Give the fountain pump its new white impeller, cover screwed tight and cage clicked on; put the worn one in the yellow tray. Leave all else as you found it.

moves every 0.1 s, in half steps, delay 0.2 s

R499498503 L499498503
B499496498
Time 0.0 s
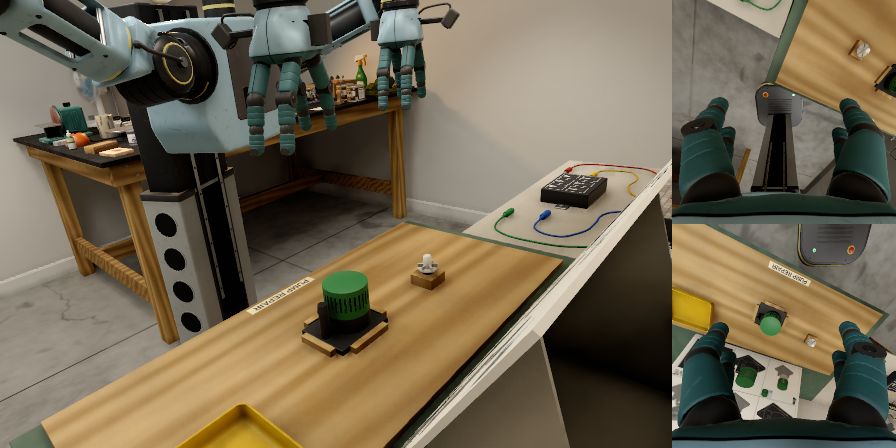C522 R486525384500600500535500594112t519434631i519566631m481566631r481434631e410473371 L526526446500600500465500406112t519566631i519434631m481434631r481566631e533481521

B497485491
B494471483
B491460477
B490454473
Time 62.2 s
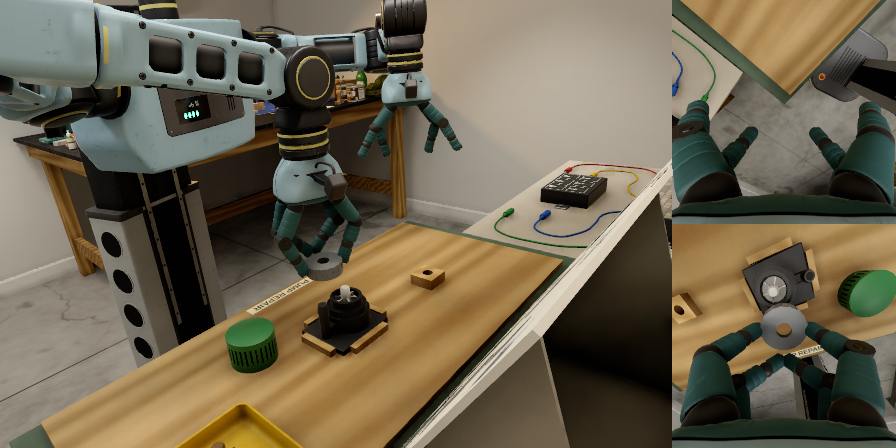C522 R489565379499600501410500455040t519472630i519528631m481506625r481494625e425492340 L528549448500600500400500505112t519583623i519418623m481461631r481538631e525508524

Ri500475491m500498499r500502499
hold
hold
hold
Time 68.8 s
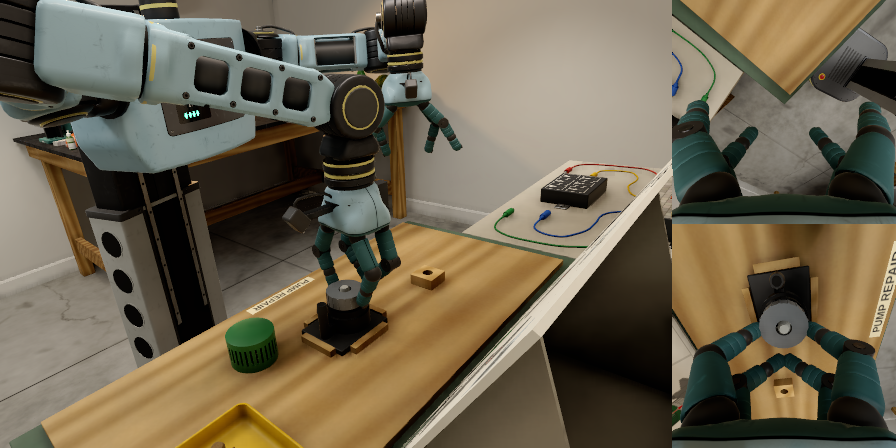C522 R500573373500600500447500585040t519472630i519528631m481506625r481495625e434495343 L528549448500600500400500505112t519583623i519418623m481461631r481538631e525508524

R495500475500628500500t500515497i500478494m500500501r500500501
R493500483500590500500t500514498i500480495m500501501r500499501
R496500493500546500500t500513498m500502501r500498501
Rt500511498i500482496m500503501r500497501
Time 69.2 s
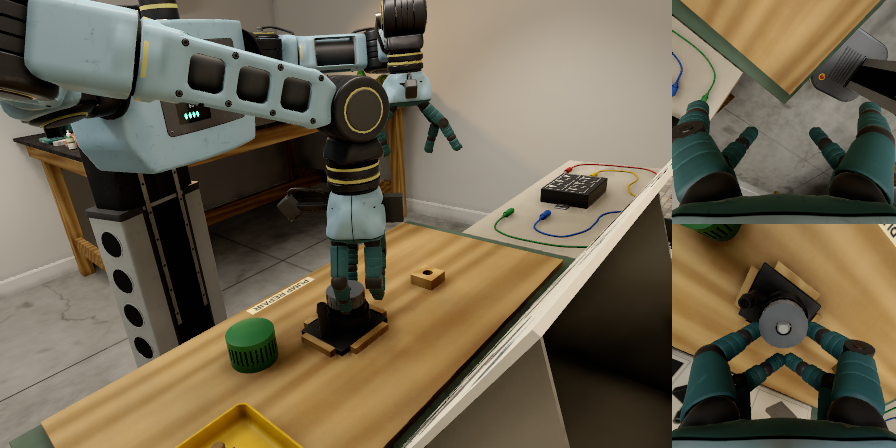C522 R501573369500600500526500597041t519472631i519528631m481507626r481493626e433493343 L528549448500600500400500505112t519583623i519418623m481461631r481538631e525509524

Rt500509498i500485496m500505501r500495501
R498500501t500508498i500488497m500507502r500493502
Rt500506499i500491498m500504501r500496501
R498500501499498498500t500502500i500497500m500499500r500501500
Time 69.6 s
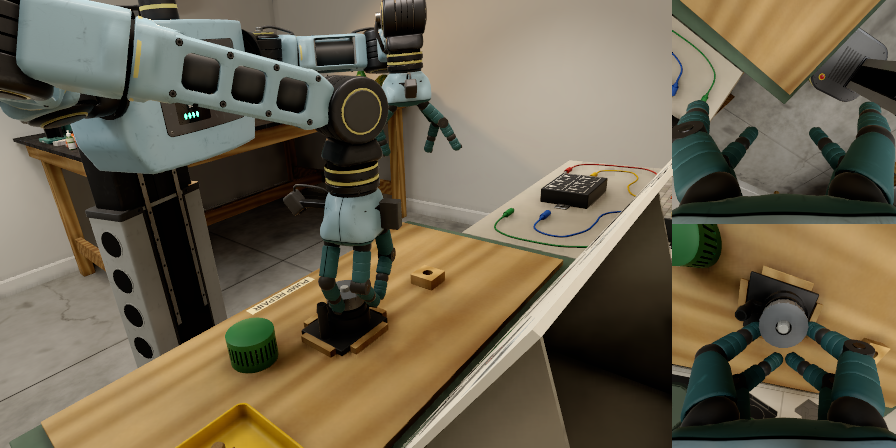C522 R501573368500600500545500589041t519471631i519528631m481510627r481490627e433493343 L528549448500600500400500505112t519583623i519418623m481461631r481538631e525509524

R499500503499496498500t500499500i500501500m500497499r500503499
R499500503500494500500t500497500i500503500m500499499r500501499
R500500504500486500500t500495500i500505500m500503500r500497500
R501500511500448500500t500490500i500509500m500519503r500481503
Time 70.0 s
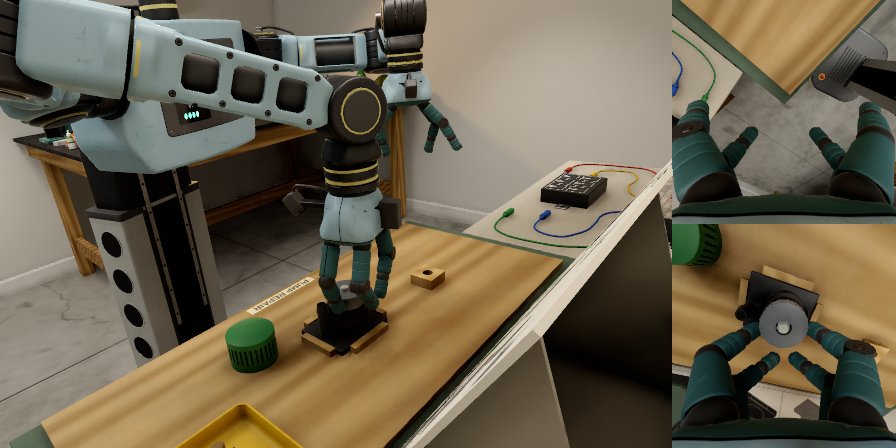C522 R501573368500600500544500590043t519471631i519529632m481513628r481488628e432493343 L528549448500600500400500505112t519583623i519418623m481461631r481538631e525509524

R502498520500408500500t500494500i500505500m500520503r500479503
R498498526500378500500t500499500i500501500m500518503
R494498526500368500500t500503500m500510501r500490501e509502504
R490498524500364500500e506498503
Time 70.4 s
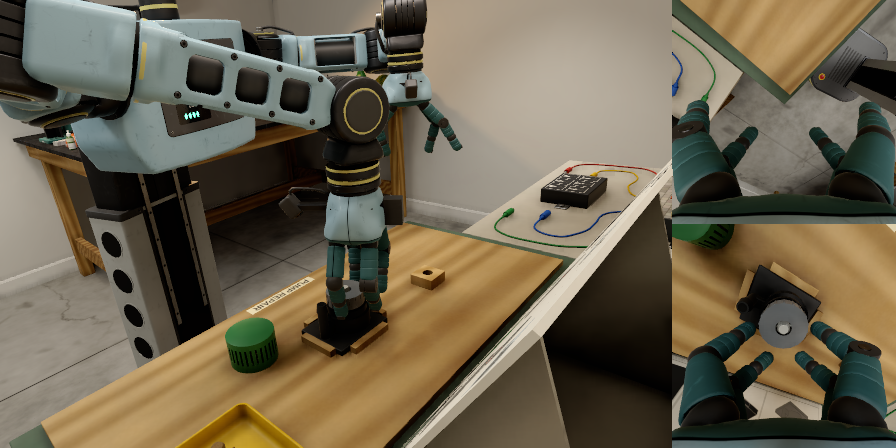C522 R501573369500600500518500598059t519462631i519536632m481524630r481476630e433494343 L528549448500600500400500505112t519583623i519418623m481461631r481538631e525509524

R486498524500364500500m500503500r500497501
R482500521500364500500r500498500
R477500517500364500500
R474498510500364500500
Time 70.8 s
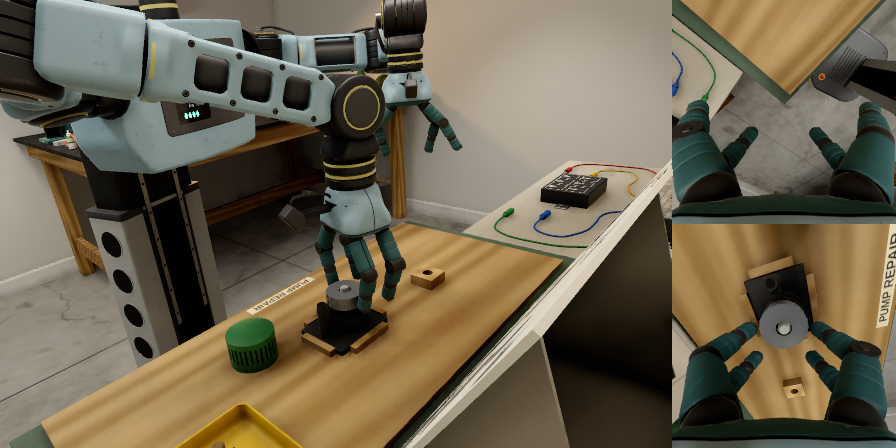C522 R500573373500600500449500586055t519464631i519535632m481533631r481467631e434494344 L528549448500600500400500505112t519583623i519418623m481461631r481538631e525508524

R472498506500364500500
R473498501502364499500e479498491
R475498496502372499500
R482498496500410500500
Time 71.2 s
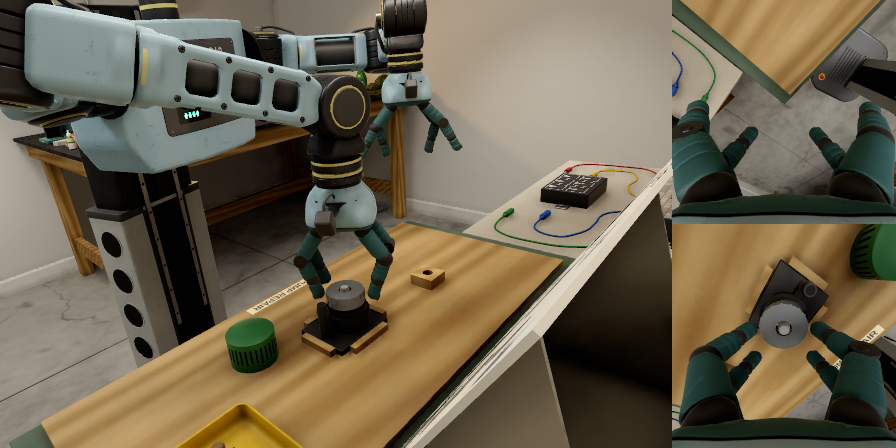C522 R496573376500600499400500509055t519465631i519535632m481535631r481465631e431495342 L528549448500600500400500505112t519583623i519418623m481461631r481538631e525508524

hold
hold
hold
R498500501500500500500
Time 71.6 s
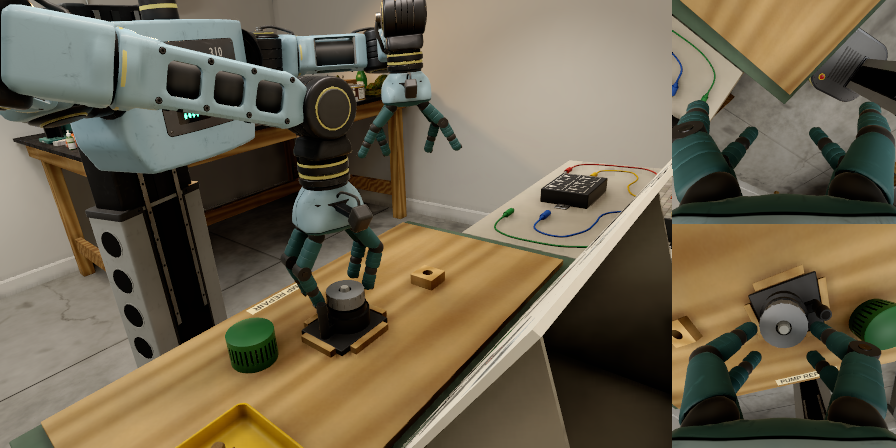C522 R493573375500600500412500452055t519465631i519535632m481535631r481465631e428495341 L528549448500600500400500505112t519583623i519418623m481461631r481538631e525508524

hold
Rt500506500i500494500m500494500r500506500
R498498501500502500500t500504500i500494499r500505500
R499498503500504500500t500516496i500476494m500476494r500524494
R499498503500506500500t500505500i500494500m500495500r500505500
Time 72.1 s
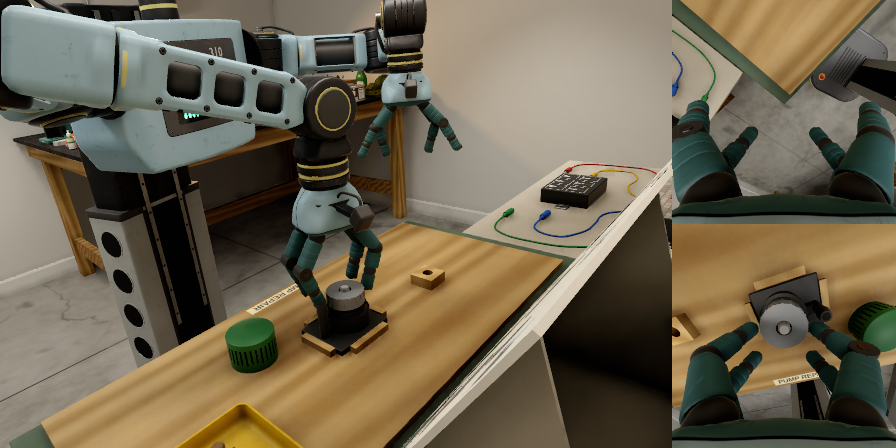C522 R493573375500600500413500451050t519468631i519533632m481532631r481467631e428495341 L528549448500600500400500505112t519583623i519418623m481461631r481538631e525508524

R501500502500514500500t500499500i500501500m500498500r500503500
R508500502500552500500t500514497i500478494m500486496r500514496
R516502505500594500500t500529489i500458480m500465481r500535482
R523502504500622500500t500537482i500449467m500456469r500544470
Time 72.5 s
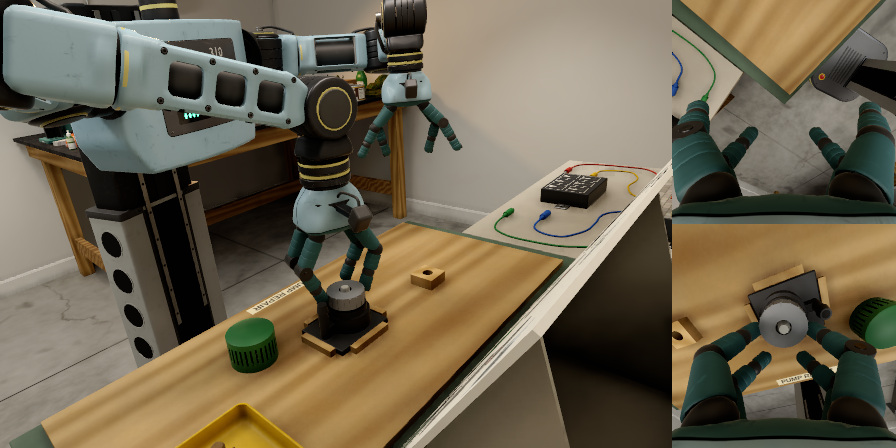C522 R493573375500600500410500457043t519470631i519530631m481523630r481477630e429495341 L528549448500600500400500505112t519583623i519418623m481461631r481538631e525508524

R524500498500632500500t500533486i500453473m500473482r500526483e522494511
R523500492499636498500t500530489i500457478m500481490r500518490
R520500487499636498500t500524493i500464485m500489495r500511495
R515500482500636500500t500517496i500473491m500497500r500503500
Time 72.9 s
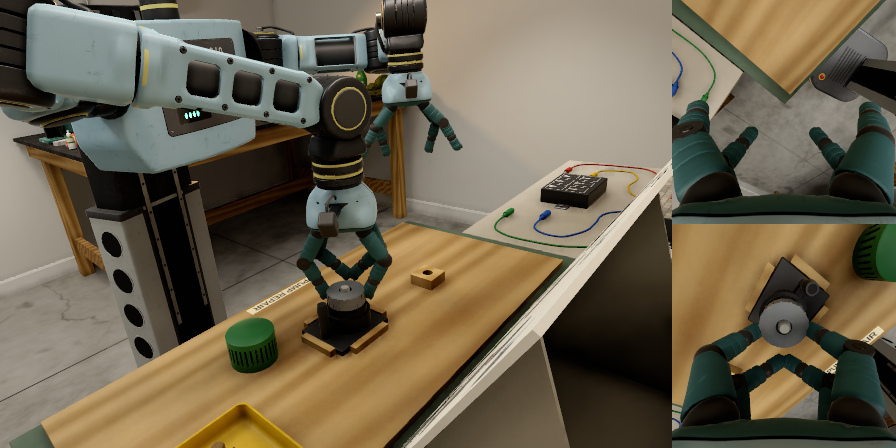C522 R497573376500600500404499527038t518473630i519527631m481505624r481495624e432495342 L528549448500600499400500505112t519583623i519418623m481461631r481538631e525508524

R514500479500636500500t500511499i500483496m500505503r500495503
R507500476500638500500t500509499i500486497m500508503r500493503
R502500474500638500500i500486497r500493502e501492502
R497500474500636500500t500509499i500487498m500506502r500494502
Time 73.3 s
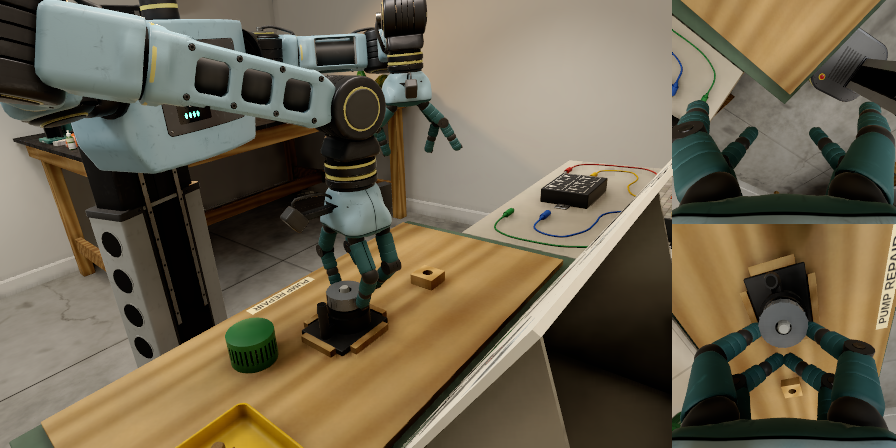C522 R501573373500600500455500589040t518472631i519528631m481507627r481492627e434495343 L528549448500600499400500505112t519583623i519418623m481461631r481538631e525508524

R494500476500628500500t501509498i500486497m500503501r500497501
R493500483500590500500t501512497i500482495m500498499r500503499
R493500492500546500500m500496499
hold
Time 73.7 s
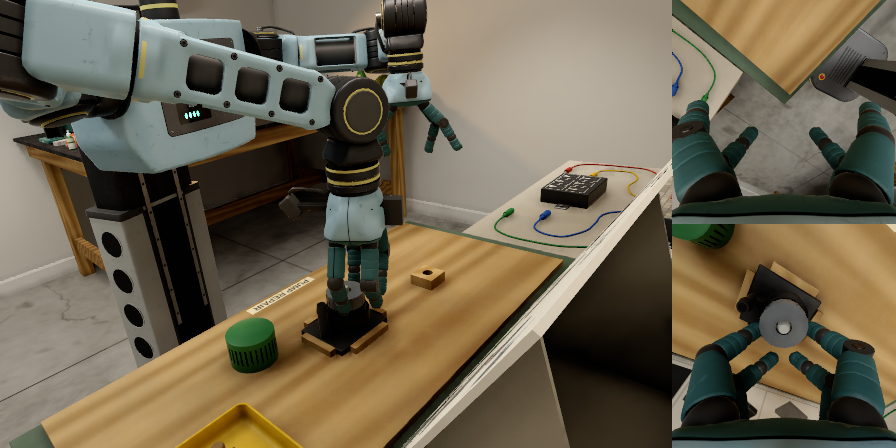C522 R501573368500600500533500594041t518472631i519528632m481513628r481486629e433493343 L528549448500600500400500505112t519583623i519418623m481461631r481538631e525508524

R496500502t500511498
Rt500510498i499483496m500501500r500499500
Rt500507499i500488498
R497500504500496500500t500503499i500496499m500501500r500499500
R497500504500494500500t500499500i500501500
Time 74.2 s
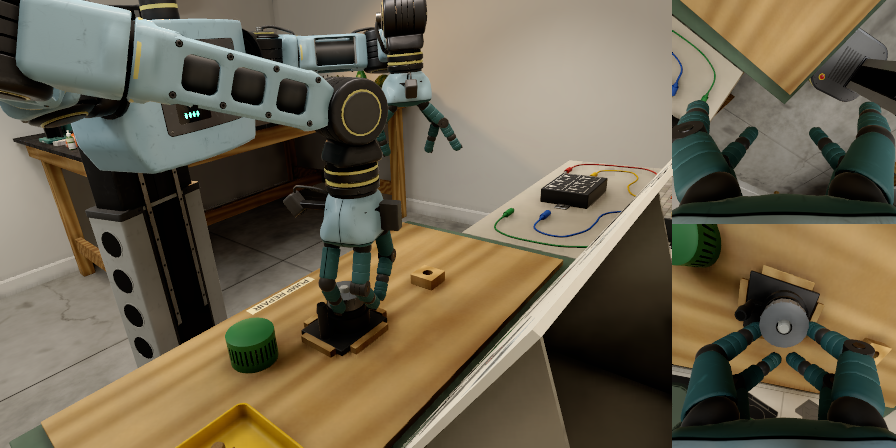C522 R501573367500600500545500589040t519472631i519528631m481510628r481489627e432493343 L528549448500600500400500505112t519583623i519418623m481461631r481538631e525508524

R497500504500494500500t500497500i500503500m500503500r500497500
R497500504500486500500t500495500i500505500m500505501r500495501
R500498512500450500500t500490500i500510500m500519503r500482503
R501498518500410500500t500493500i500507500m500520503r500481503
